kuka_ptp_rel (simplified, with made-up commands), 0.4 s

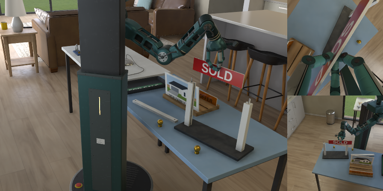R joints 102 55 87 36 -111 132, 10 -554 367, -9 -15 -98, -81 59 -1, 0, tips 0 -13 153, 5 3 151, -6 3 150. Torso joints 659. Base. Camera -1541 -537 890, 89 20 -41, 24 -97 3

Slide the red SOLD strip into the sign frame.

PTP_REL {A1 6.81, A2 4.75, A3 -11.94, A4 3.15, A5 2.30, A6 -10.81}
GRIP(40.3)
